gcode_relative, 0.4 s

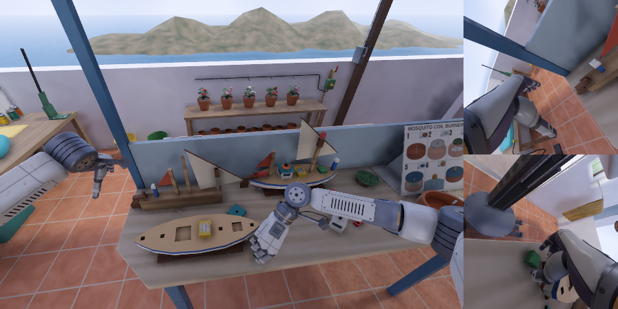R 404 -144 37, 21 27 -94, -80 60 0, 31, tips 15 15 124, 15 79 126, 6 43 74, -10 40 66, -21 39 59. L 618 350 196, -1 32 -95, -100 -2 1, 96, tips 15 12 123, 21 -106 124, 4 -106 125, -13 -107 122, -28 -104 102. Base. Camera 136 -12 642, 78 -11 -61, -13 -99 0

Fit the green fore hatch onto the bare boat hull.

T1 G91 G1 X1.2 Y1.5 Z-10.0 A0.0 B0.0 C0.0 S21.1
T1 M100 (thumb) -0.2 5.0 0.0
T1 M100 (index) 0.0 -7.3 0.0
